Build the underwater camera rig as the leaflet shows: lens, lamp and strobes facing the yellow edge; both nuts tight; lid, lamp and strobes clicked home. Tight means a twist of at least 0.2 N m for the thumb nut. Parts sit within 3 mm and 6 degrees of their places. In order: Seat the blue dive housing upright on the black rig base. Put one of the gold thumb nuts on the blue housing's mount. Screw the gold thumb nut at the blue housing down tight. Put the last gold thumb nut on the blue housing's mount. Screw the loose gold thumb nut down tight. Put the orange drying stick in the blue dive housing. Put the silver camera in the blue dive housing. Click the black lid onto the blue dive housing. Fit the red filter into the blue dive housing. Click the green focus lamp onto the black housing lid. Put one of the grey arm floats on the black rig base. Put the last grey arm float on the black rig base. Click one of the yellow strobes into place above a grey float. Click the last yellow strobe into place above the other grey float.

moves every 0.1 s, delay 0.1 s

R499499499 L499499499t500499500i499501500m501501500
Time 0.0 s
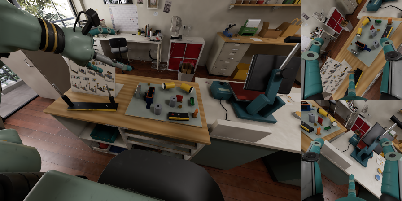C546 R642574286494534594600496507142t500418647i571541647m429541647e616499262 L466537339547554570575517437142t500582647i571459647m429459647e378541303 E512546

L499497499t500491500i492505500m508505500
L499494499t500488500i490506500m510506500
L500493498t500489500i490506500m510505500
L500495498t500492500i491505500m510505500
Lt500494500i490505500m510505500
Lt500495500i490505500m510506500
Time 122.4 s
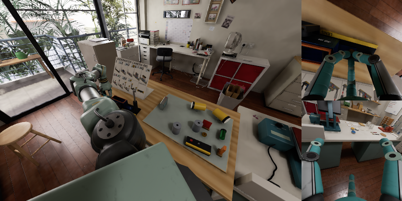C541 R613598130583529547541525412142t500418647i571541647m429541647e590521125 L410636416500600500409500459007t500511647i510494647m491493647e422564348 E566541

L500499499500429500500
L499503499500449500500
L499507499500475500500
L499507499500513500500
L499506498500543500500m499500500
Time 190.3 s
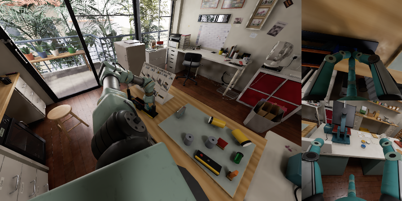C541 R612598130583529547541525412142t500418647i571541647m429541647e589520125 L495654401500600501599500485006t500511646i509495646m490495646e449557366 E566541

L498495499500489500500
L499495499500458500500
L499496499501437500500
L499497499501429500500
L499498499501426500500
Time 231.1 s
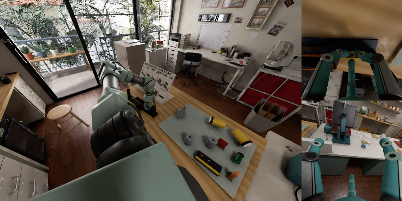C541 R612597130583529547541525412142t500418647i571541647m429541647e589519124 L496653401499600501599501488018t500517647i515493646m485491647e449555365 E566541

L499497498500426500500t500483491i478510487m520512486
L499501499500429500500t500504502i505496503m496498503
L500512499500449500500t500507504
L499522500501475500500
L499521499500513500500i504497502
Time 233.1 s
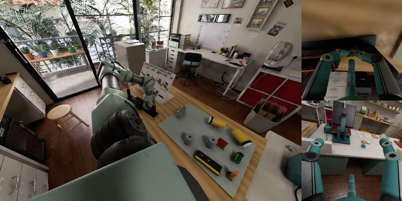C541 R612597130583529547541525412142t500418647i571541647m429541647e589519125 L495652401500600501595500468019t500517647i516491647m484491647e448555365 E566541

hold
L500499499500477500500
L499499499500454500500t500499499i498501499m502501499
L500499499500434500500t500495498i494503497m506503497
L499499500500428500500t500499500i499500500m501500500
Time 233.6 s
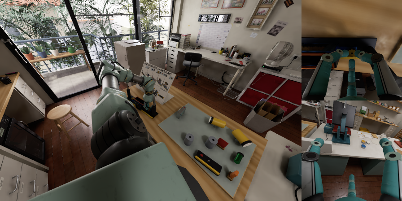C541 R612597130583529547541525412142t500418647i571541647m429541647e589519125 L495652401500600501599500487018t500517647i515492647m485491647e448555365 E566541

L500499500500426500500t500496498i494503497m506503497
L499500500500429500500t500492496i489506494m511506494
L499511499500448500500t500501501i501499501m499499501
L499521499500475500500
L500521498500513500500
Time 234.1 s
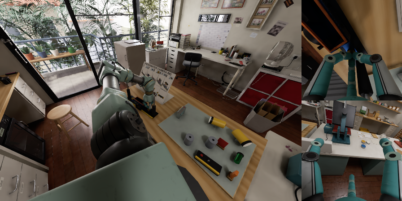C541 R612597130583529547541525412142t500418647i571541647m429541647e589519125 L495653401500600500567500575001t500510644i507496643m493496643e449556365 E566541

L500513499500544500500
L500512499500565500500i504498502m496498502
L500511500499573500500i505498503m495497503
L499511501499576500500i508499504m494495504
L498511501499573500500i510499505m493494505
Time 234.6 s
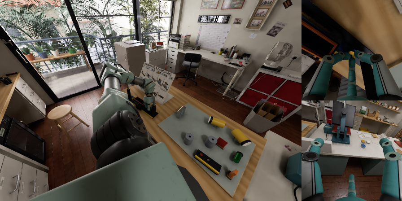C541 R612598131583529548541526413142t500418647i571541647m429541647e589519127 L496655402499600501594500535008t500515647i507492643m491496643e450558368 E566541

L497511501499554500500i512499506m492493506
Li513499507m492491507
Li515499507m491489507
Li517499508m490488508
L498511501i519499508m489486508
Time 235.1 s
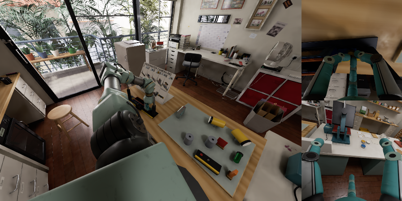C541 R612598131583529548541526413142t500418647i571541647m429541647e589519127 L496655402500600501595501470009t500516647i505490643m490499643e450558367 E566541

Li521500508m488485508
L498504501t500502500i524499508m485483508
L498493501i526499508m484481508
L498487501i527499507m484480508
L498489501i520499504m487484505
Li494501498m503503498
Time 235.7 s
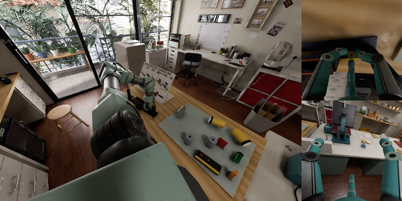C541 R612597130583529547541525412142t500418647i571541647m429541647e589519126 L495654401499600501595501469032t500517647i526491651m478484651e449556366 E566541

Li486501496m509510496
Li485501496m510511495
hold
L499496499
L499485500
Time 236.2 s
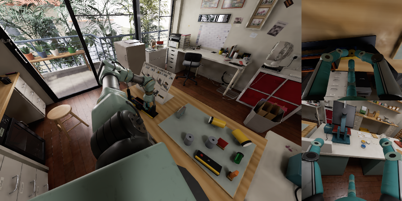C541 R612597130583529547541525412142t500418647i571541647m429541647e589519125 L495652401500600501595501468020t500518647i516492647m484490647e448555365 E566541

L501472501t500504500i503498500m497499500
L513461504500502500500t500507500i506496500m493497500
L527458508500503500500
L543461513500505500500
L554467516500505500500
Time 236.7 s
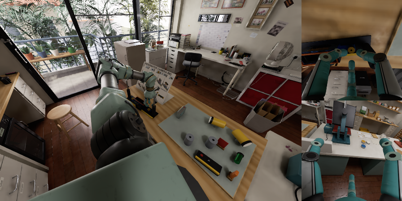C541 R612597130583529547541525412142t500418647i571541647m429541647e589519125 L499642402500600501594501467030t500523647i520489647m480489647e448553365 E566541

L563471515500506499500e546533514
L566474511500506500500e553529512
L567476502500507500500
L566479492500507500500
L563483479500507500500
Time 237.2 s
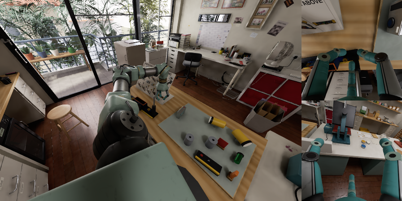C541 R612597130583529547541525412142t500418647i571541647m429541647e589519125 L523630408500600500591500459033t500525647i521488647m478488647e464564369 E566541

L560487468501507500500
L556492458501507500500
L552496452501507500500
L548498447500507500500
L544500444500507500500
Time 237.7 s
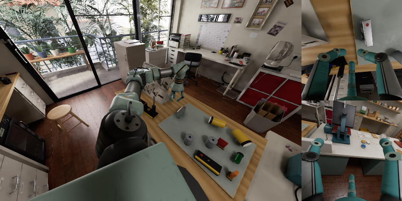C541 R612597130583529547541525412142t500418647i571541647m429541647e589519125 L547626396500600501587501450033t500525647i521488647m478488647e482568371 E566541

L541501442500506500500
L539502440500506499500
L536503439500506499500
L533505437499507499500
L530507436499506500500e537516489
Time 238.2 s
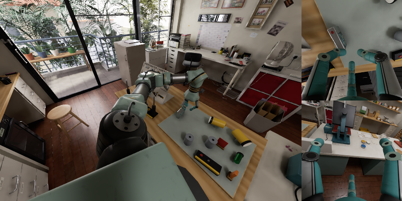C541 R612597130583529547541525412142t500418647i571541647m429541647e588519125 L565627373500600501582501442033t500525647i521488647m478488647e495572369 E566541

L528507435499506500500e539516487
L527508434500506500500e540518484
L526508434500507500500
L526508434500507500500
L526508434500507500500e545507479
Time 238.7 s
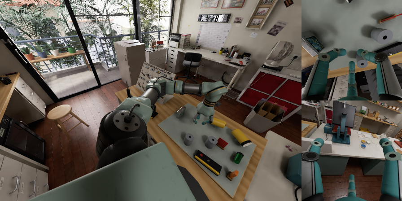C541 R612597130583529547541525412142t500418647i571541647m429541647e588519125 L577630346500600501576501435033t500525647i521488647m478488647e510578364 E566541

L526507435500506499500e546505477
L526507435500506499500e547500475
L526507435499506499500e548501471
L526507435499506500500
L526508435499506500500e548501463
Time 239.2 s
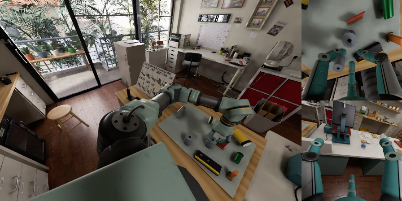C541 R612597130583529547541526412142t500418647i571541647m429541647e588519125 L589634320500600501570501429033t500525647i521488647m478488647e528580355 E566541

L525508435500506500500e547500460
L524507438500506499500e542503459
L522506443500506499500e538504459
L517505454500505499500e530502465
L513504465e524497472
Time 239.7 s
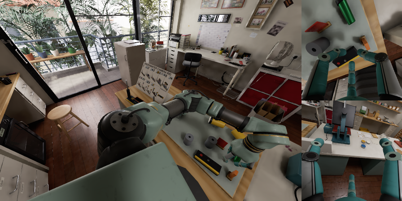C541 R612597130583529547541526412142t500418647i571541647m429541647e588519125 L599637294500600501564501423033t500525647i521488647m478488647e546581340 E566541

L507502479500502500500e515494483
hold
hold
hold
hold
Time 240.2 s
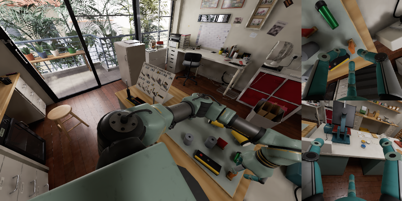C541 R612597130583529547541525412142t500418647i571541647m429541647e588519125 L603639285500600501561501421033t500525647i521488647m478488647e553579333 E566541

hold
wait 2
L498499501
L498499502
hold
hold
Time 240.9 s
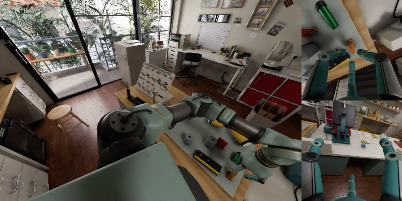C541 R612597130583529547541526412142t500418647i571541647m429541647e588519125 L603639285500600501561501421033t500525647i521488647m478488647e552579333 E566541

hold
L499507502499500500500
L499515503
L499522503
L498521503
L498514502
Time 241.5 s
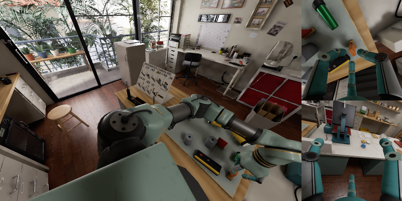C541 R612597130583529547541526412142t500418647i571541647m429541647e588519125 L603643285500600500561500421033t500525647i521488647m478488647e552582333 E566541

hold
hold
hold
hold
L499499500t500491500i492505500m507504500
Lt500487500i489506500m511506500
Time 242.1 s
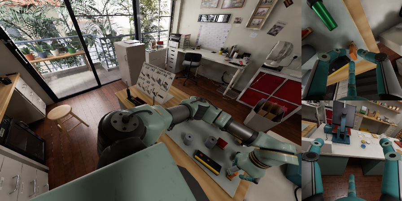C541 R612597130583529547541526412142t500418647i571541647m429541647e588519125 L603647286500600500561500421033t500524647i521488647m478488647e551584333 E566541

Lt500487500i489506500m511506500
Lt500497499i495502498m504502499
Lt500496496i493505495m505504496
Lt500492494i489508492m508506493
Lt500491495m507505495
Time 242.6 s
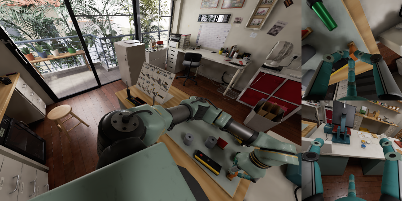C541 R612597130583529547541526412142t500418647i571541647m429541647e588519125 L603647286500600500561500421014t500516646i512492646m488492646e551584333 E566541

Li492507495m504504497
L498492501i493508495
L498480501t500491496
L494470507500497500500m502505498
L486465518500490500500
L477468530500483500500
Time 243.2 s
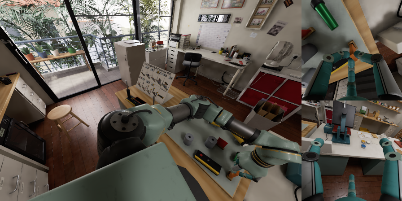C541 R612597130583529547541526412142t500418647i571541647m429541647e588519125 L603642286500600500561500421012t500515646i512492646m490493644e551581334 E566541

L471474538500478500500i494509496m502504499e472494534
L468480542500476500500
L466484544500475500500
L467484544500475500500
L467484544500475500500i494510495m501504499
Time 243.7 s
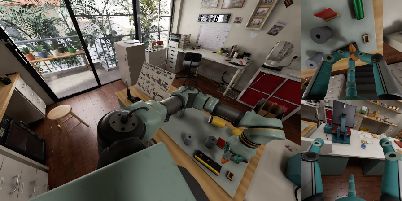C541 R612597130583529547541525412142t500418647i571541647m429541647e588519125 L593632300500600500581500441012t500516646i512492646m489494645e540578347 E566541

L467484543500475500500
L466485544500475500500
L466485544500475500500
L466485544500475500500
L467484544500475500500
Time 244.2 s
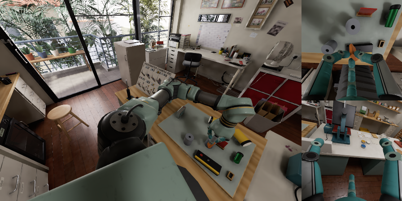C541 R612597130583529547541526412142t500418647i571541647m429541647e588519125 L579626318501600500596499473012t500516646i512493646m489494645e523575360 E566541

L467484544500474500500
L466484544500474501500e457493516
L466484544500474501500
L467485544500475500500i495510495m500504499
L467485544500475500500
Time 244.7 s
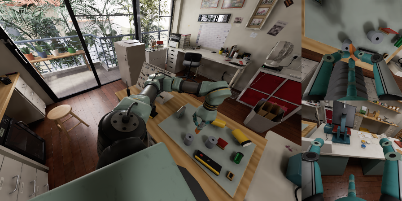C541 R612597130583529547541525412142t500418647i571541647m429541647e588519125 L566620335500600500600500510012t500516646i512493646m489494645e505572367 E566541

L467485544500475500500
L466484544500475500500
L466484543500475500500
L467484543501475500500
L467484543501475500500
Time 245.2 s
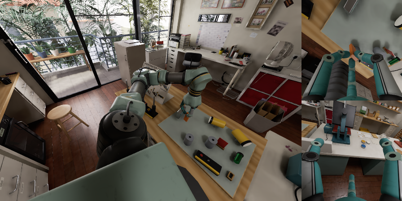C541 R612597130583529547541525412142t500418647i571541647m429541647e589519125 L553614353501600500590499544012t500516646i512493646m489494645e486567371 E566541

L467484543500475500500
L467484543500475500500
L467485543500475500500
L467485543500475500500t501489495i495509496m499504499
L467485544500475500500
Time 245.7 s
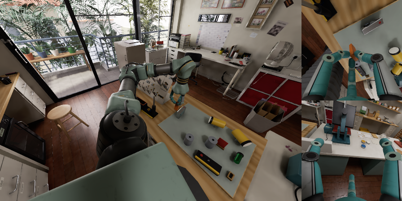C541 R612597130583529547541525412142t500418647i571541647m429541647e589519125 L540608371501600500569499572012t500516646i512493646m489494645e471562371 E566541

L466485543500475500500
L466487542500475500500
L465490540501475500500
L464494538501474500500
L462499535501474500500
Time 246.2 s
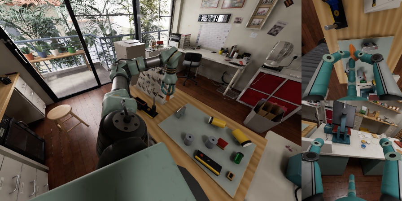C541 R612597130583529547541525412142t500418647i571541647m429541647e589519125 L527603388501600500539500592012t500516646i512493646m488494645e460557369 E566541

L460504533500475500500
L459510530500475500500
L457515528500475500500
L456518526500475500500
L456520525500475499500
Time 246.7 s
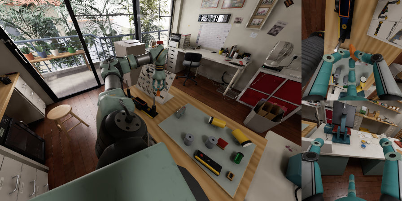C541 R612597130583529547541525412142t500418647i571541647m429541647e589519125 L511605402501600500504500600012t500516646i512493646m488494645e451553366 E566541

L455522525500475499500
L455522525501475500500
L455522525501475500500
L455522524500475500500
L455522524500474500500
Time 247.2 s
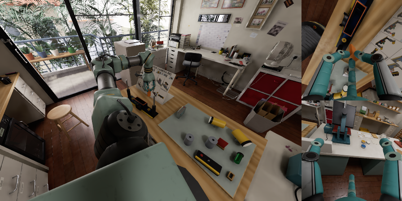C541 R612597130583529547541525412142t500418647i571541647m429541647e589519125 L493615413501600501469500595012t500516646i512493646m488494645e443550363 E566541

L456522524500474500500
L457522523500475500500
L459520522500477500500
L464518519501480499500
L471514515501484500500
